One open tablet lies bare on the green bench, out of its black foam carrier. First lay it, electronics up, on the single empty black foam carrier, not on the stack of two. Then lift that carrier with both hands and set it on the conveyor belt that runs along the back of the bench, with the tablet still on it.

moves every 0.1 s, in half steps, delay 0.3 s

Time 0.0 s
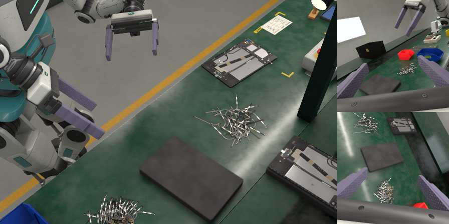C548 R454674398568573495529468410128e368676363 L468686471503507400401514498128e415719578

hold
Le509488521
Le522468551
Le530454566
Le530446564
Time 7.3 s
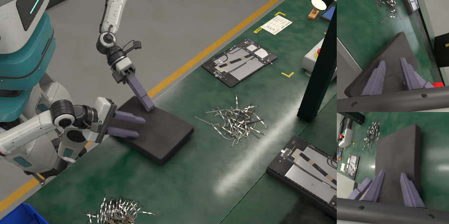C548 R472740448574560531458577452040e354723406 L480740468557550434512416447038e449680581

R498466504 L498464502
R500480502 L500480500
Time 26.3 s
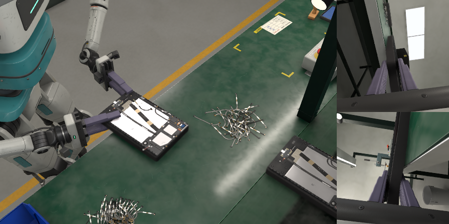C548 R455748464592501540499600500026e338713399 L462747488565500424500400500027e427700598

R514454488 L514456488
R523450479 L525452479
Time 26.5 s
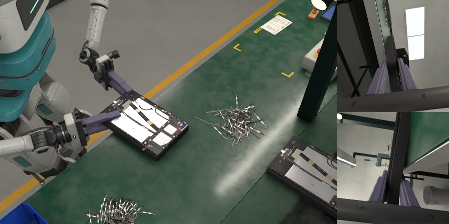C548 R455747464592501540499600500026e337713399 L462747488565500424500400500027e427700598

R532450472 L534452472e525480491
R543450463501502496500 L545452463e533480482
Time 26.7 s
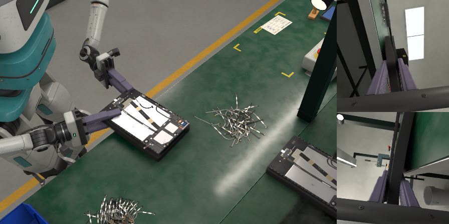C548 R456743462592501540499600500026e337712398 L463742487565500424500400500027e428699599

R550452456 L552454456
R555454451500502498500 L557456451
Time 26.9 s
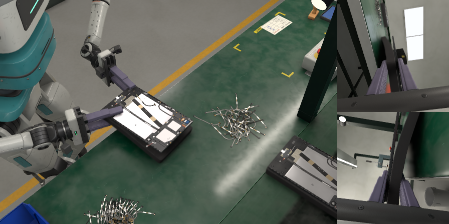C548 R459737460592501540499600500026e336711397 L466737485565500424500400500027e429697599

R559456447 L561458447500502500500
R563456446 L563458448e537480460
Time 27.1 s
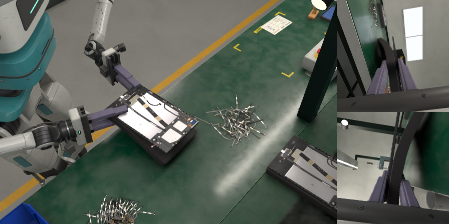C548 R464732456592501539499600500026e338710396 L471732480565500424500400500027e433694597

R566456444 L563460446e538480454
R564456442 L564460444e536480452
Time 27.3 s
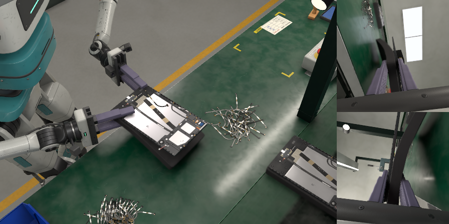C548 R470728450592501539499600500026e341710393 L478727475565500424500400500027e436693594

R564458444 L564460444e535478450
R564458444500504498500 L566460444500500500500e533476450
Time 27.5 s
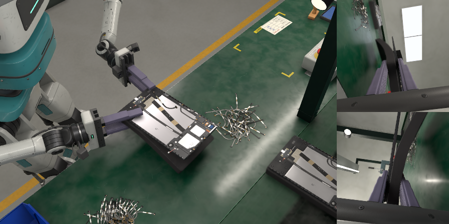C548 R477723444592501539499600500026e345710389 L485722469564500423500400500027e440691590

R564458444 L566460444500502502500e529474449
R566460444502502502500 L566462444501502504500e527472447
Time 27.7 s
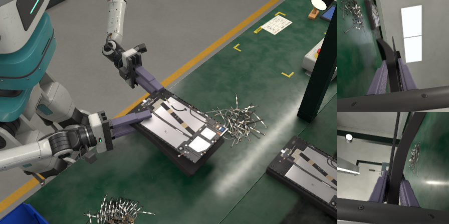C548 R482720439592501539499600500026e351707384 L490719464564500423500400500027e444689584

R566462442503502504500 L566464442501500506500e528466441
R566466442503502504500 L566466442503500508500
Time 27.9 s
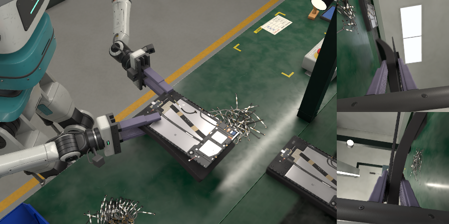C548 R491714431593501538499600500026e357705380 L499714456564500423500400500027e448686579

R566464444503502504500 L566466444503500508500
R561466447501502506500 L561468447503500506500
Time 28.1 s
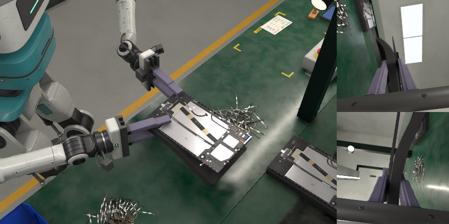C548 R499710425593503538497600501026e364700376 L506710450563502422502400499027e450683573

R557468451501502506500 L555472451501500506500
R553470452501500504500 L552472454501500506500
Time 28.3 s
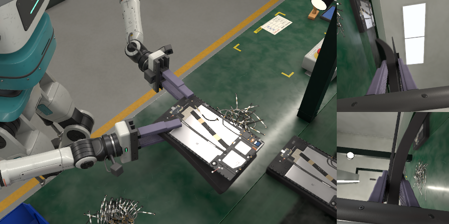C548 R506707419593504537494600503027e371693371 L513706443563505422505400498027e453679566

R553468452502500502500 L552474454501500506500
R552468454501502504500e542460499 L552474456501500506500
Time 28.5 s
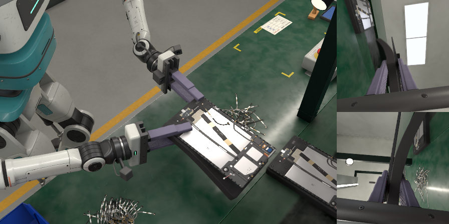C548 R511704414593507537492600503026e378685367 L519703439562507422507400497026e455676560

R552474456501502504500 L550478458501498506500
R549478460502502502500 L548480460501498504500
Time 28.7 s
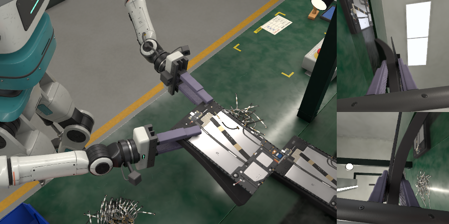C548 R518701408593509537489599504027e384676364 L526700432561509422510401496026e455674553

R543482463502502502500 L541484465501500504500
R534488472e533474508 L532492474
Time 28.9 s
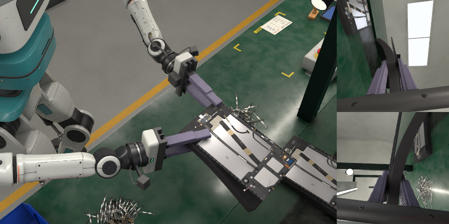C548 R523698403592511536486599505027e388671364 L531697427561511422512401495026e455672546

R523490481e523482507 L522494483
R514494488e514490504 L513502490
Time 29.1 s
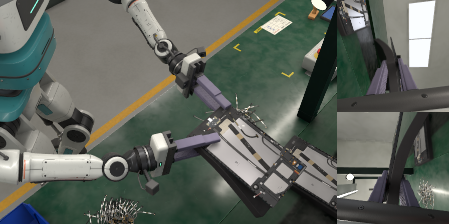C548 R528696398592512536485599506027e393667364 L536695423561513422514401494026e454671538

R507496493 L507504495500498500500
hold
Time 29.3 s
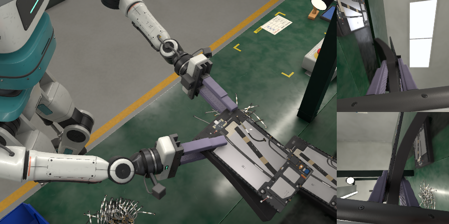C548 R531695396592512537484599506027e397664365 L539694420560514421515401494026e452672531

hold
hold
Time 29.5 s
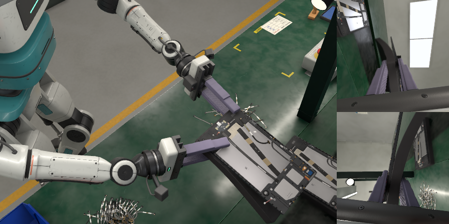C548 R532695394592513536484599506026e399662366 L540694419560514422515401494026e449673527

L500500502
hold
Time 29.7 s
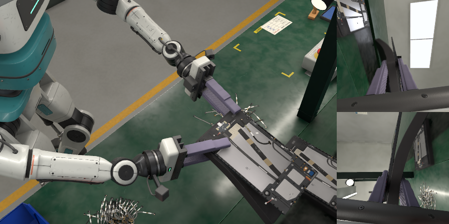C548 R533695394592513536484599506026e399662366 L541694419561514422515401494026e449673526

R500496500
hold
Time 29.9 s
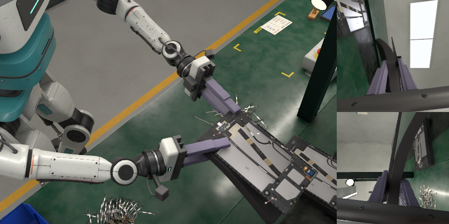C548 R533695394592513536484599506026e399662366 L541694419561514422515401494026e449673526

R500498500
R500506500e500512500 L500508500e500510500
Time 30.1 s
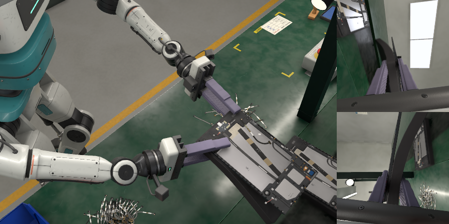C548 R533695394592513536484599506026e399662366 L541694419561514422515401494026e449673526

R500518500e498524500 L500520500e500524500
R500532500e498538500 L500534500e500536502
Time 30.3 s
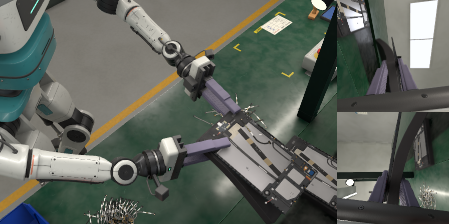C548 R533695394592513536484599506026e399662366 L541695419561514422515401494026e449673526

R500540500500500498500e498546500 L500542500e498546500
R500550500e500552502 L498552500e495556495
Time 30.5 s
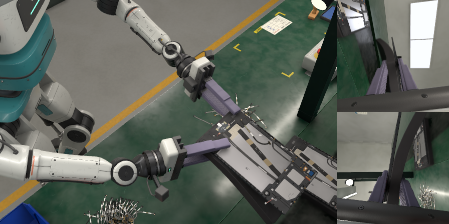C548 R533696394592513536484599506026e399662366 L541695419561514422515401494026e449674526

R500548500e500550502 L500550500e495554495
R500544500e500550500 L500548500e496550498
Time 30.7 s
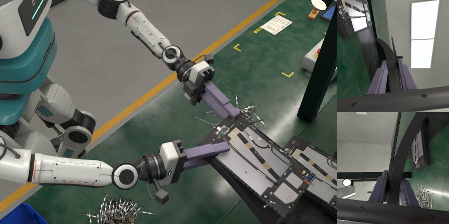C548 R533701394593513536484599506026e399666366 L541700419561514422515401494026e449678526

R500542500e500550500 L500546500e498548500
R500540500e498548500 L498544500e500546502
